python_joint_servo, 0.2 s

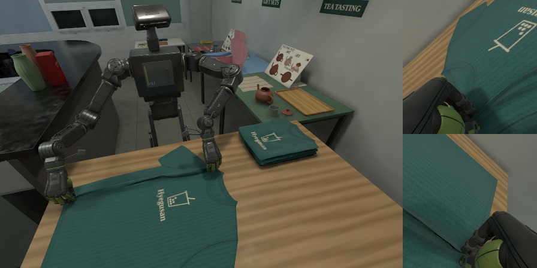R joints 39 36 -7 65 40 -67 -10, 602 -451 817, -1 0 -100, 100 0 -1, 1, tips 14 34 125, 20 49 125, 4 51 125, -12 47 121, -28 49 109. L joints 92 29 -119 84 53 -46 78, 605 147 817, 0 1 -100, -100 1 0, 3, tips 15 -35 125, 20 -53 126, 4 -52 126, -13 -48 122, -28 -49 109. Torso joints 390. Base. Camera 1151 -17 1488, -76 18 -63, 26 97 -3
right.servo_j([0.672, 0.637, -0.125, 1.129, 0.695, -1.177, -0.173])
right.gripper.move(0.001)
right.move_thumb(0.014, 0.034, 0.125)
right.move_index(0.020, 0.049, 0.125)
right.move_middle(0.004, 0.051, 0.125)
right.move_ring(-0.012, 0.047, 0.121)
right.move_little(-0.028, 0.049, 0.109)
left.servo_j([1.600, 0.505, -2.078, 1.459, 0.921, -0.805, 1.368])
left.gripper.move(0.003)
left.move_thumb(0.015, -0.035, 0.125)
left.move_index(0.020, -0.053, 0.126)
left.move_middle(0.004, -0.052, 0.126)
left.move_ring(-0.013, -0.048, 0.122)
left.move_little(-0.028, -0.049, 0.109)
torso.move(0.390)
base.move(0.000, 0.000, 0.000)

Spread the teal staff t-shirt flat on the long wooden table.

right.servo_j([0.681, 0.644, -0.124, 1.143, 0.696, -1.198, -0.167])
right.gripper.move(0.000)
right.move_thumb(0.020, 0.074, 0.107)
right.move_index(0.019, 0.029, 0.116)
right.move_middle(0.005, 0.042, 0.121)
right.move_ring(-0.012, 0.047, 0.122)
right.move_little(-0.027, 0.049, 0.109)
left.servo_j([1.618, 0.515, -2.072, 1.477, 0.938, -0.820, 1.354])
left.gripper.move(0.000)
left.move_thumb(0.019, -0.072, 0.107)
left.move_index(0.019, -0.033, 0.116)
left.move_middle(0.005, -0.042, 0.120)
left.move_ring(-0.012, -0.048, 0.121)
